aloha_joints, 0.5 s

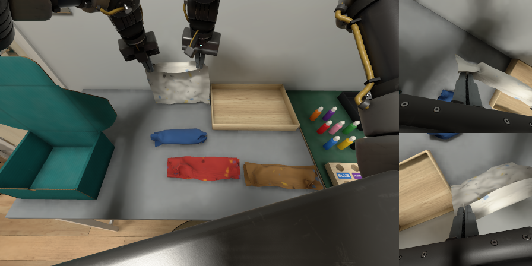R joints 119 12 -120 82 -66 16 2, 649 -150 244, 27 -2 -96, 38 92 9, 2. L joints 114 -4 -125 58 -56 28 -19, 692 29 231, 26 -11 -96, -1 -99 11, 2. Torso joints 709. Base. Head -14 55. Camera 120 -18 594, 56 -14 -82, -24 -97 0
[1.989, -0.078, -2.190, 1.021, -0.974, 0.494, -0.334, 0.02, 2.069, 0.211, -2.094, 1.423, -1.150, 0.276, 0.040, 0.02, 0.709, 0.000, 0.000, 0.000, -0.243, 0.961]

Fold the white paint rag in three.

[1.997, -0.047, -2.155, 1.199, -1.072, 0.496, -0.265, 0.03, 2.034, 0.250, -2.030, 1.560, -1.184, 0.323, 0.141, 0.03, 0.709, 0.000, 0.000, 0.000, -0.243, 0.961]
